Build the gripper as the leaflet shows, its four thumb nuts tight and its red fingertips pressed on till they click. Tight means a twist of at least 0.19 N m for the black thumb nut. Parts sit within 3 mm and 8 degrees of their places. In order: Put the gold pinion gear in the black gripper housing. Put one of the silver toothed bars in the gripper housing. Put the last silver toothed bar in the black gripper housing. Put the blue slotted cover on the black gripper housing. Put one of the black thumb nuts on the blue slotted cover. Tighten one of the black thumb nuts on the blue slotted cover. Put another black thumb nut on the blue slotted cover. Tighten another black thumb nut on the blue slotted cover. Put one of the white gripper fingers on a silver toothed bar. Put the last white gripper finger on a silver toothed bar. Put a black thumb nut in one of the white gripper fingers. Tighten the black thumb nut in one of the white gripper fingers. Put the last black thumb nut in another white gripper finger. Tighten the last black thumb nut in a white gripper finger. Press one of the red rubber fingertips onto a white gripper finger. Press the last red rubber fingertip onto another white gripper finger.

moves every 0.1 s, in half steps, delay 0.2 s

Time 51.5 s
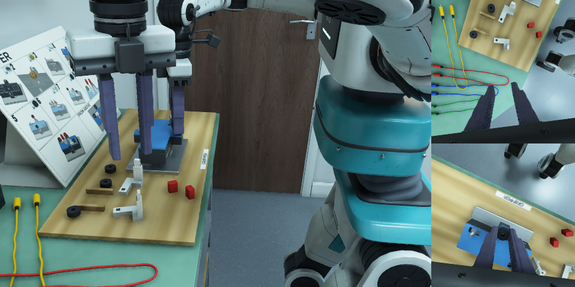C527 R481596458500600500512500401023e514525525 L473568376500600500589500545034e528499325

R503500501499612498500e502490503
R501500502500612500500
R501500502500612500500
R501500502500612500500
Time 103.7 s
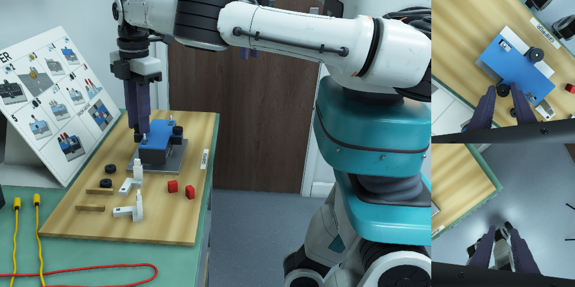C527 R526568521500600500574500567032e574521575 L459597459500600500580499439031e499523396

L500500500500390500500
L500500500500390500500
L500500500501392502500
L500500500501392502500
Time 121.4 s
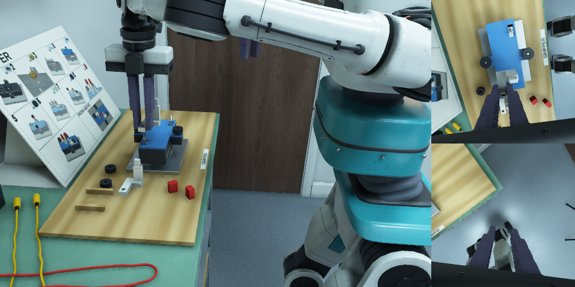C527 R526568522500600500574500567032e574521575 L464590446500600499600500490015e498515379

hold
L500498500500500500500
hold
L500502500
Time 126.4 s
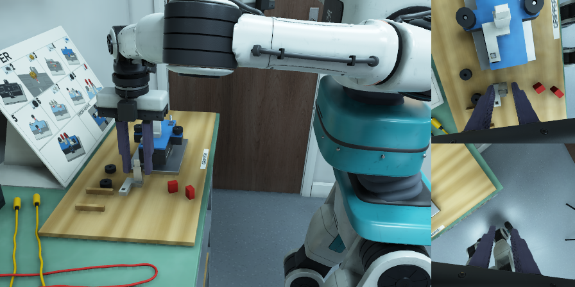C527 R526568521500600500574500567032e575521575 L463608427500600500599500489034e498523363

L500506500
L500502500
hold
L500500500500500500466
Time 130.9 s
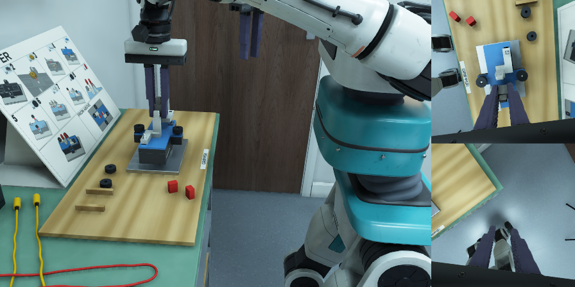C527 R526568521500600500574500567032e575521575 L470589462500600500400500507017e503505397

L500508500
L500510500
L500510500
L500508500
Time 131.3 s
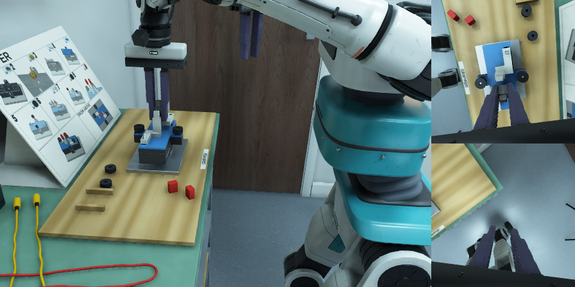C527 R526568521500600500574500567032e575521575 L470591462500600500400500507017e503506397

L500508500
L500510500
L500508500
hold
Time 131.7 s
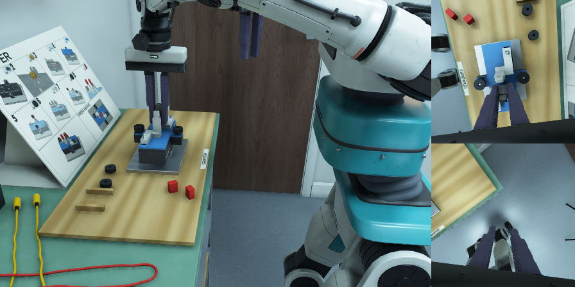C527 R526568521500600500574500567032e574521575 L470594462500600500400500507017e502507397

hold
L500502500500498500511
hold
hold
hold
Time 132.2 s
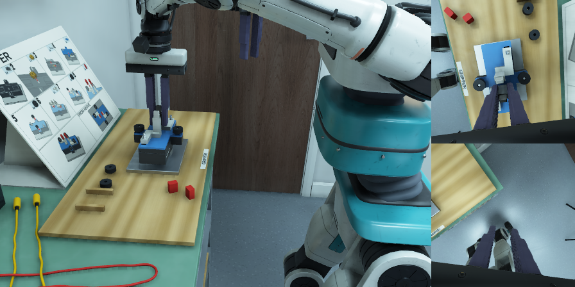C527 R526568521500600500574500567032e574521575 L470595462500600500400500506017e502507397

hold
hold
hold
L500498500
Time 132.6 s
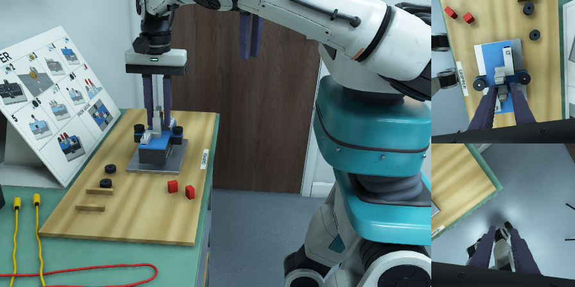C527 R526568521500600500574500567032e574521575 L470595462500600500400500506028e502507397

hold
hold
hold
L500472500
L499444498
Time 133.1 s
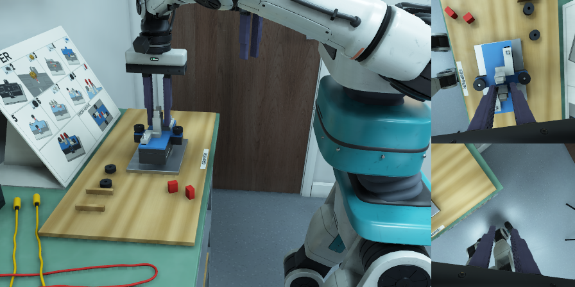C527 R526568521500600500574500567032e574521575 L470595462500600500400500506028e502507398

L495430496500502500500
L488430489500506500510
L463448465500518500500
L438474442500530500500
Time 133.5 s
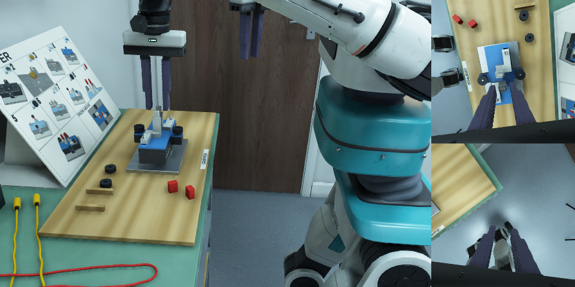C527 R526568521500600500574500567032e574521575 L469582462500600500400500507028e504503396

L425506429500542500500
L425534429499550498500
L436564439500554500500
L449588452498554501500
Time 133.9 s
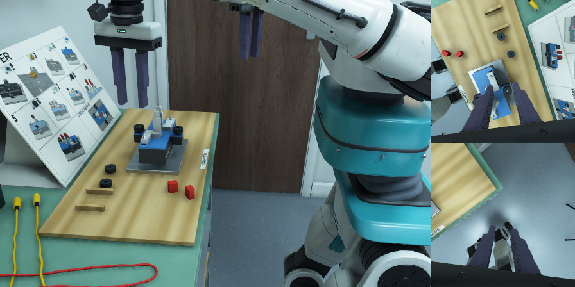C527 R526568521500600500574500567032e575521575 L456579449500600500406500533038e502503390

L465602468498550501500
L479602483501544502500
L490580492501530502500
L498552497499516503500
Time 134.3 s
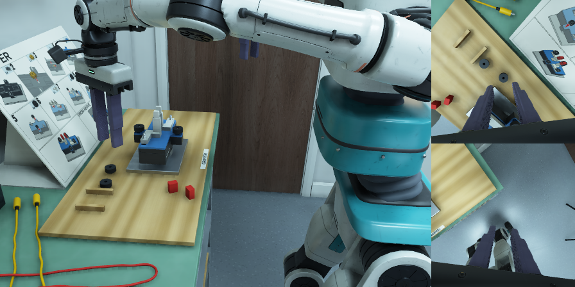C527 R526568521500600500574500567032e575521575 L446599439501600500426501567038e498516387

L500524500499508503500
L500506500
hold
hold
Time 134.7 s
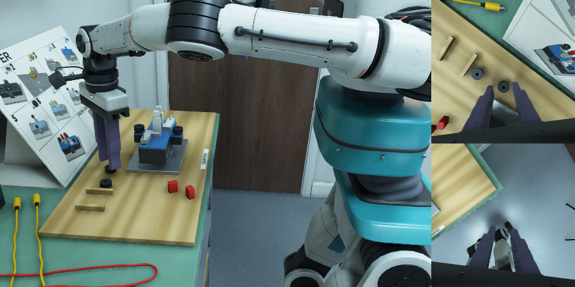C527 R526568521500600500574500567032e575521575 L445609438500600500434500575038e497523386

L498516501
L498530501
L500524500
L500508500
hold
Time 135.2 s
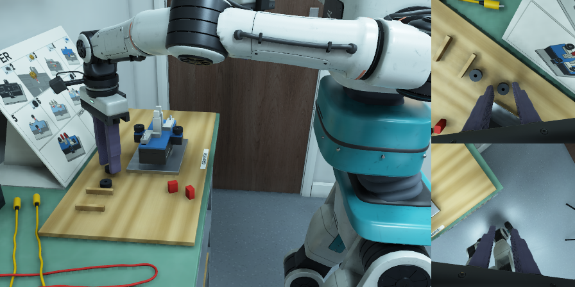C527 R526568521500600500574500567032e575521575 L445612438500600500434500575038e497525387

L501500502500500500462
hold
L500500500
hold
hold
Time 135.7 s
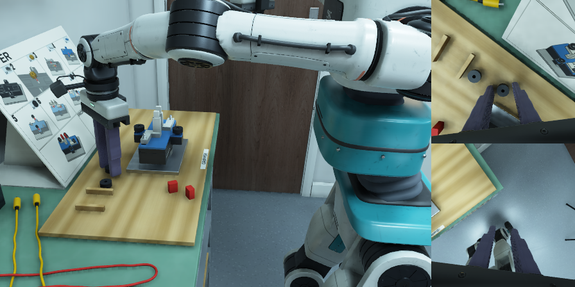C527 R526568521500600500574500567032e574521575 L445613439500600500434500575038e497526387

hold
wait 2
L500476500500494500500
L503450501500486500500
L512424504500464500500e506446494
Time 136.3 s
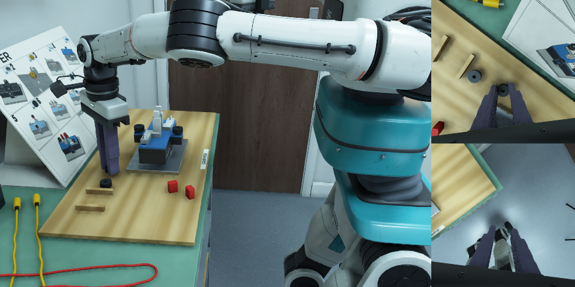C527 R526568521500600500574500567032e574521575 L445613438500600500433500575023e497526387

L522412507500442500500e508436495
L535420510499434498500e514438488
L550438518501436497500e514446488
L559460521501440497500e515452490
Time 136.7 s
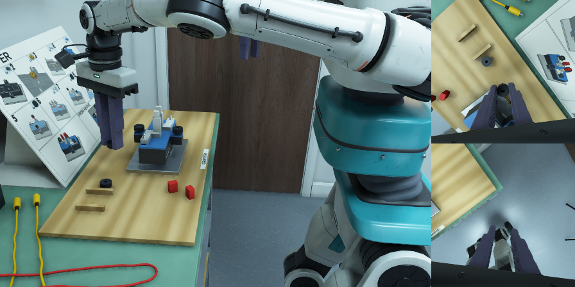C527 R526568521500600500574500567032e574521575 L449596440499600500413499549023e498515385

L564478521501448497500
L549498516500464500500
L528512510500478500500
L513510506501490497500
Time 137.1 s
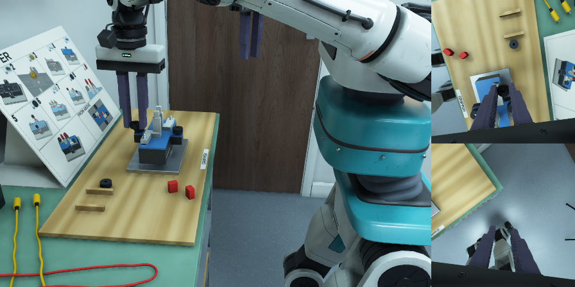C527 R526568521500600500574500567032e574521575 L462588444500600500400500509023e501504383

hold
L500500500
hold
hold
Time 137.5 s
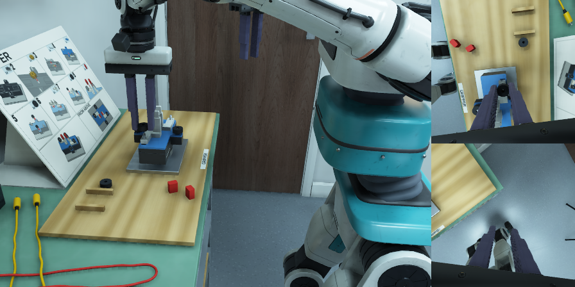C527 R526568521500600500574500567032e574521575 L464590445501600500400501502023e502503383

L499502498
L501504497
L502508499
L500510500
L500510500
L500508500
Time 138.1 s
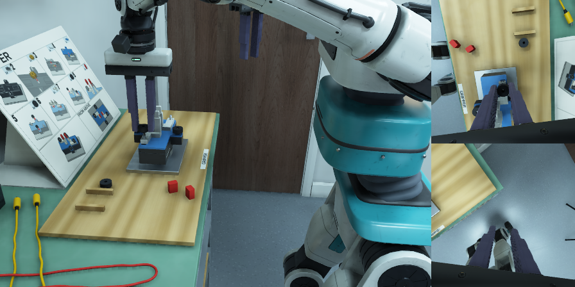C527 R526568521500600500574500567032e574521575 L464591445500600500400500502023e501503383

L500510500
L500510500
hold
L500500500
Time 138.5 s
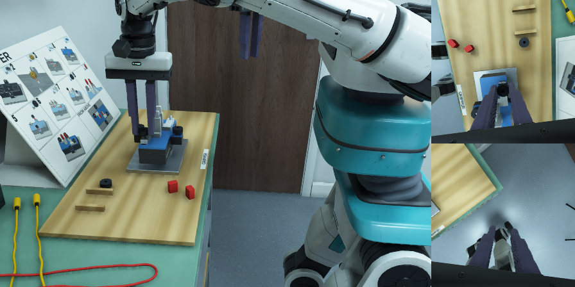C527 R526568521500600500574500567032e574521575 L464593445500600500400500502023e501504383

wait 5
L500500500501508502500
L500500500501546502500
L500500500498588501500
L500500500498606501500
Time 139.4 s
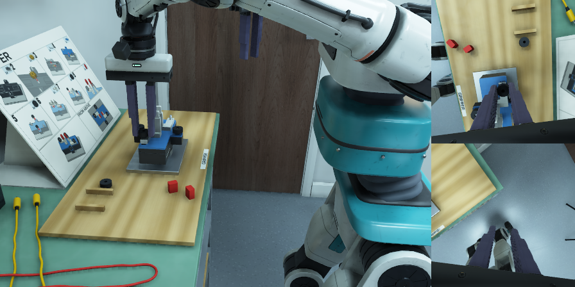C527 R526568521500600500574500567032e574521575 L464593445500600500400500505023e501505383

L500500500500608500500
L500500500500608500500
L498500501500608500500
L500500500500610500500
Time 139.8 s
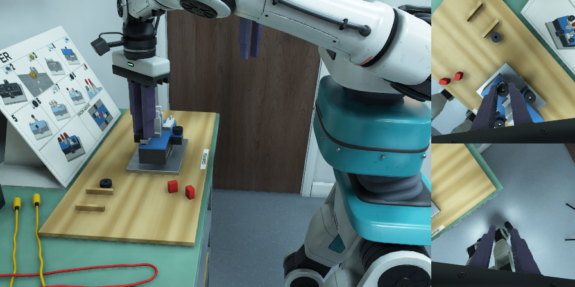C527 R526568521500600500574500567032e574521575 L464593445500600500430500571023e500508381

L500500500498610501500
L500502500498608501500
L500500500500608500500
L500502500499610498500e499508498
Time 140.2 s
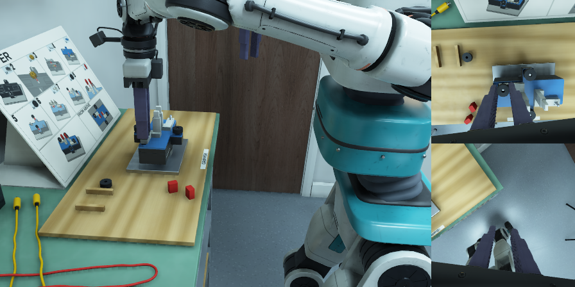C527 R526568521500600500574500567032e574521575 L464593445499600500507500600023e499512379

L500502500497610499500
L500500500498608501500
L500500500500608500500
L500502500500610500500
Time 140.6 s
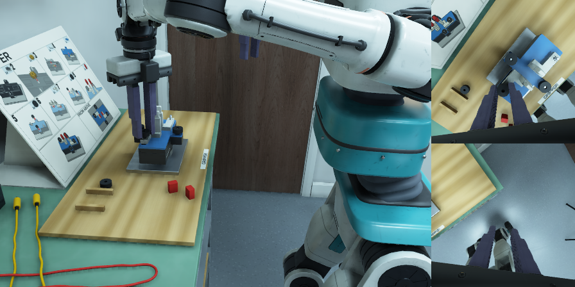C527 R526568521500600500574500567032e574521575 L464593445499600500579501561023e498514379

L500502500499610498500
L500500500497610499500
L500502500498610501500
L500502500500608500500
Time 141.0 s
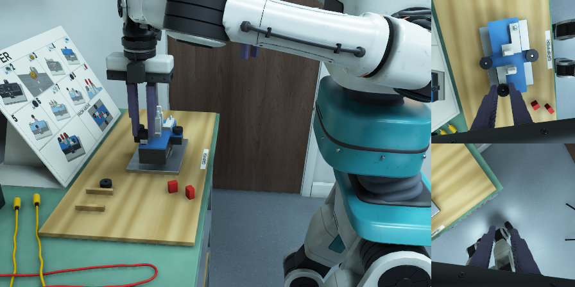C527 R526568521500600500574500567032e574521575 L464593445499600500598501482023e498517378

L500502500499608498500e500502500
L500502500499610498500
L500502500498610501500
L500502500498608501500
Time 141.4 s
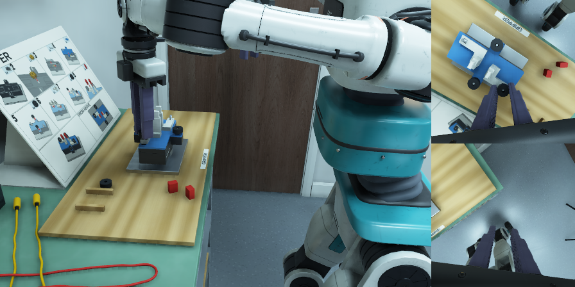C527 R526568521500600500574500567032e574521575 L464593445499600500552501415023e497519377

L500502500497608499500
L500502500497610499500
L500502500500604500510
L500502500500564500508
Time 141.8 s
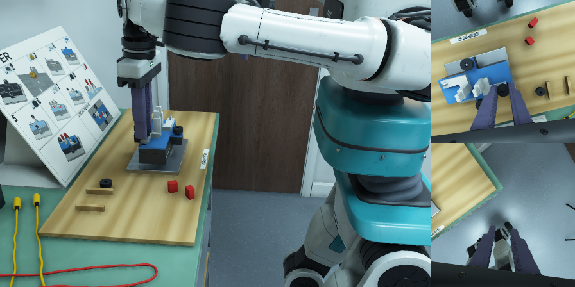C527 R526568521500600500574500567032e574521575 L464594445499600500471500404023e497521377

hold
hold
hold
L500500500500500500500
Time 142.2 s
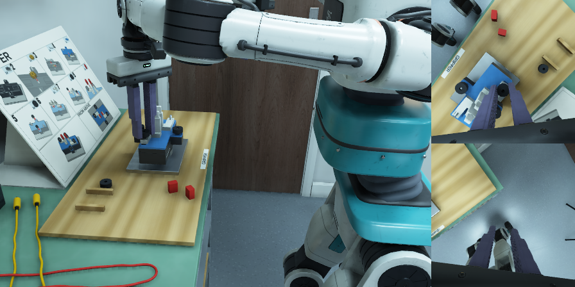C527 R526568521500600500574500567032e574521575 L464594445499600500429500430023e497522377

L500498500500492500500
L500498500500454500500
L498500501500412500500
L498500501501394502500e501490502
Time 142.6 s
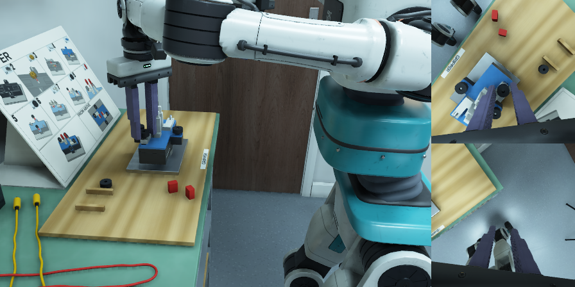C527 R526568521500600500574500567032e574521575 L464594445500600500431500428031e497522377

L500500500501390502500
L500500500502390499500
L500500500502390499500
L500500500501390502500e503484501
